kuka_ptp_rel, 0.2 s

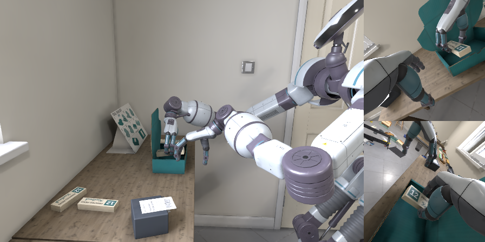R joints 71 31 -26 79 79 -87 -61, 809 -205 878, 8 7 -99, 12 99 8, 42, tips 22 24 153, 30 86 155, 6 87 154. L joints 89 33 -75 117 24 -84 72, 712 -18 906, 17 -2 -99, -98 10 -17, 101, tips 21 3 154, 30 -118 155, 6 -118 155. Torso joints 440. Base. Camera 794 1027 1333, -3 -97 -24, -100 3 1

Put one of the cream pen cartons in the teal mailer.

R: PTP_REL {A1 -0.12, A2 -0.16, A3 0.08, A4 -0.36, A5 -0.47, A6 0.99, A7 -1.23}
R: GRIP(27.4)
L: PTP_REL {A1 0.01, A2 -0.01, A3 0.00, A4 0.04, A5 -0.02, A6 -0.05, A7 0.02}
L: GRIP(101.0)
